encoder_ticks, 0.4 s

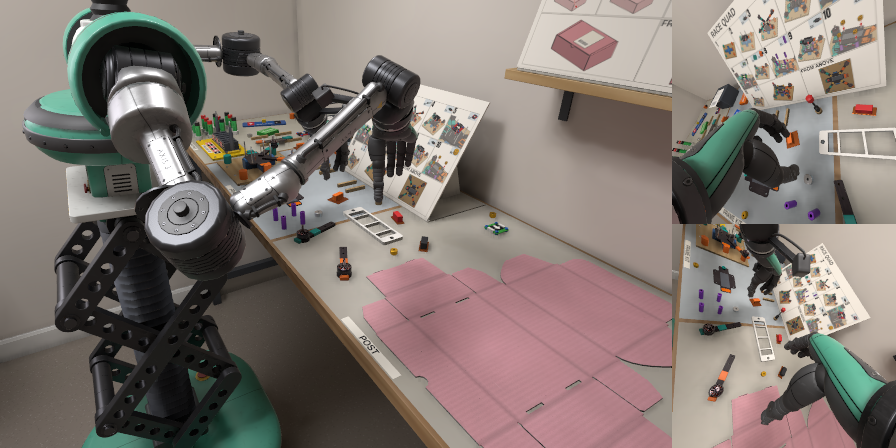R joints -8 61 31 118 92 -86 -33, 388 -355 183, 0 0 -100, 64 77 0, 96, tips 15 -12 123, 21 106 124, 4 106 125, -13 107 122, -28 104 102. L joints 92 -2 -97 92 57 -105 124, 430 -97 113, 0 0 -100, -85 -53 0, 45, tips 15 -17 125, 24 -77 125, 6 -77 126, -10 -40 66, -22 -39 59. Torso joints 297. Base. Camera -49 -965 494, 43 77 -47, 87 -49 -1
1961,2744,2399,3387,3100,1069,1669,96,15,-12,123,21,106,124,4,106,125,-13,107,122,-28,104,102,3089,2029,943,3094,2695,855,3455,45,15,-17,125,24,-77,125,6,-77,126,-10,-40,66,-22,-39,59,297,0,0,2048

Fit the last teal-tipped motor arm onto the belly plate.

1963,2745,2397,3384,3100,1071,1668,96,15,-12,123,21,106,124,4,106,125,-13,107,122,-28,104,102,3089,2028,943,3091,2694,856,3454,45,15,-17,124,24,-77,125,6,-77,126,-10,-40,66,-21,-39,59,297,-59,-40,2047
